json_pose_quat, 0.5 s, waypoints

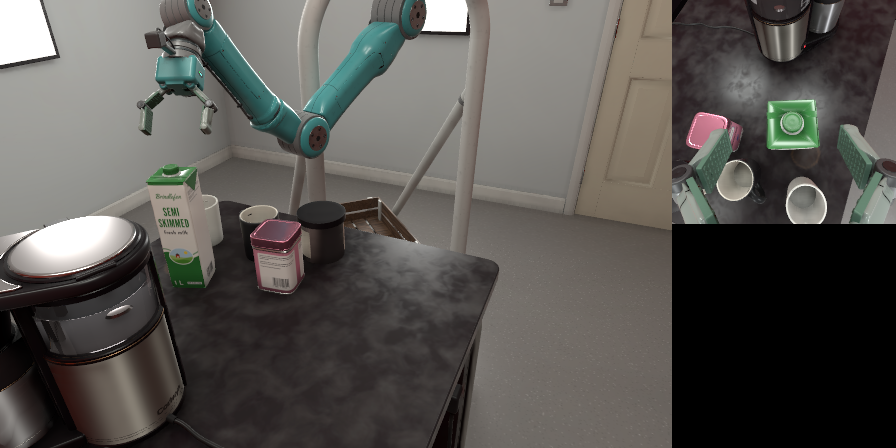R 760 -615 289, 61 -24 -75, -37 -93 -1, 96. Camera 1601 -571 535, -84 24 -48, 29 96 -4
{"arm": {"position": [0.760, -0.615, 0.289], "rotation": [0.064, 0.919, -0.179, 0.346], "gripper": 0.096}}

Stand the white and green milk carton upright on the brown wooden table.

{"arm": {"position": [0.753, -0.625, 0.288], "rotation": [0.067, 0.918, -0.177, 0.348]}}
